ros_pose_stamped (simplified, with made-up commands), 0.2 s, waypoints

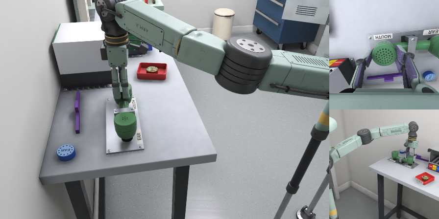R 730 -431 74, 0 0 -100, 37 93 0, 57. Base. Camera 925 256 514, -36 -72 -60, -90 44 0
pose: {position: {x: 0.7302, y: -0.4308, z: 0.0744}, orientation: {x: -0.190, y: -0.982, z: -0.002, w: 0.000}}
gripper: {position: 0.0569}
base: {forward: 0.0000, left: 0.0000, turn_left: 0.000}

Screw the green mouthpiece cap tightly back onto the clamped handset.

pose: {position: {x: 0.7316, y: -0.4308, z: 0.0744}, orientation: {x: -0.410, y: -0.912, z: -0.002, w: 0.000}}
gripper: {position: 0.0671}
